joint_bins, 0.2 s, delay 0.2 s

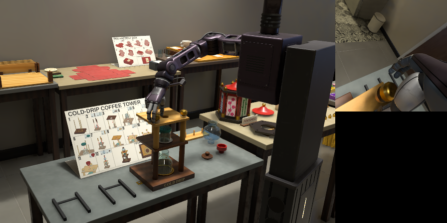R joints 89 5 -109 90 106 -37 -27, 395 173 306, 0 0 -100, -22 98 0, 67, tips 12 -1 105, 20 79 105, 5 79 105, -9 34 51, -18 34 46. Torso joints 791. Base. Camera -463 1128 777, 61 -72 -33, -76 -65 3

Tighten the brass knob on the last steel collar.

121 123 138 114 139 106 94 225 128 128 128 128 128 128 128 128 128 128 128 129 128 128 128 128 128 128 128
